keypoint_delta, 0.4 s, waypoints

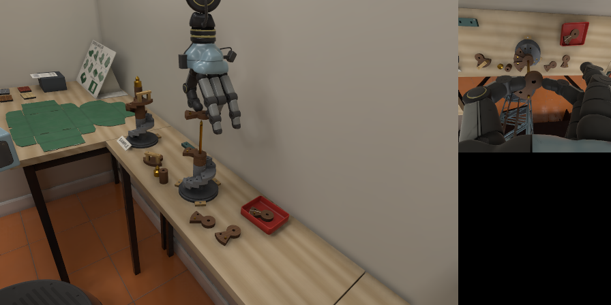R -41 286 692, 6 100 -6, 62 -8 -78, 28, tips 0 -28 158, 30 95 176, 0 23 160, -30 100 175. Camera 550, 4 50 86, 100 -9 0

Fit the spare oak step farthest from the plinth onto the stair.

R495505506505498489489502513t500508497i500500500m500488494r500500500
